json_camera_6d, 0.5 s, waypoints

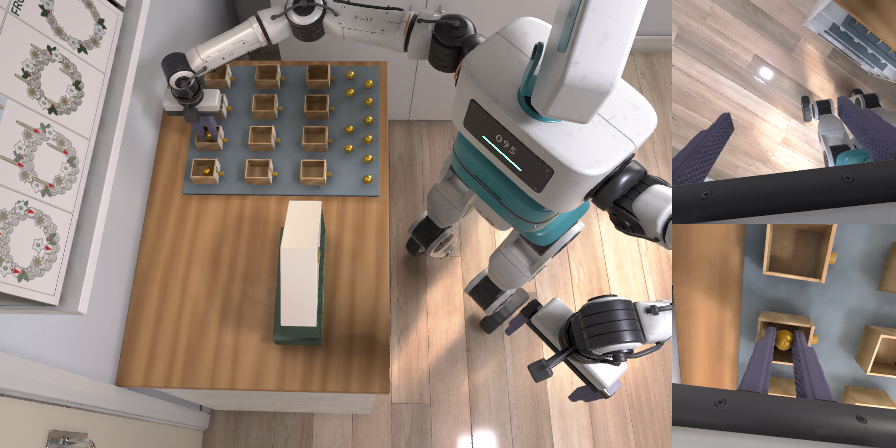R -329 -231 1446, 4 38 92, 100 2 -5, 21. L 341 223 917, 3 39 92, -64 -70 32, 128. Base. Camera 2126, -3 -39 -92
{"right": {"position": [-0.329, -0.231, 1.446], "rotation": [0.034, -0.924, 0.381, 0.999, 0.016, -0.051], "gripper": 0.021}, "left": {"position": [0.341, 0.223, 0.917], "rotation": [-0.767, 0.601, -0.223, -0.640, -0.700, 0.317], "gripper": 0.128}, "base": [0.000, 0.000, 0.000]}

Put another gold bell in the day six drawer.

{"right": {"position": [-0.329, -0.226, 1.460], "rotation": [0.033, -0.923, 0.383, 0.999, 0.016, -0.047], "gripper": 0.036}, "left": {"position": [0.341, 0.223, 0.917], "rotation": [-0.767, 0.601, -0.224, -0.641, -0.699, 0.317], "gripper": 0.128}, "base": [-0.001, 0.000, 0.000]}
